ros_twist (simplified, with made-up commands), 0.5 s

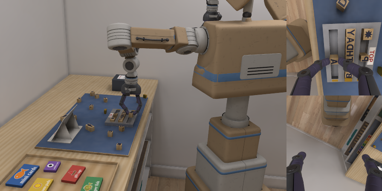R 346 -12 351, 0 0 -100, 0 100 0, 126, tips 0 -74 146, 0 74 147. L 154 480 50, 0 0 -100, 42 91 0, 15, tips 0 16 145, 0 -16 146. Base. Camera -1132 835 629, 89 -29 -35, -30 -95 2

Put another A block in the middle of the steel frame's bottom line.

right_twist: {linear: {x: 0.000, y: 0.000, z: 0.000}, angular: {x: 0.00, y: 0.00, z: 0.00}}
right_gripper: {position: 0.126}
right_thumb: {thumb_x: 0.000, thumb_y: 0.000, thumb_z: 0.000}
right_index: {index_x: 0.000, index_y: 0.000, index_z: 0.000}
left_twist: {linear: {x: 0.001, y: 0.000, z: -0.017}, angular: {x: 0.00, y: 0.00, z: 0.00}}
left_gripper: {position: 0.000}
left_thumb: {thumb_x: 0.000, thumb_y: 0.000, thumb_z: 0.000}
left_index: {index_x: 0.000, index_y: 0.000, index_z: 0.000}
cmd_vel: {linear: {x: 0.000, y: 0.000}, angular: {z: 0.000}}
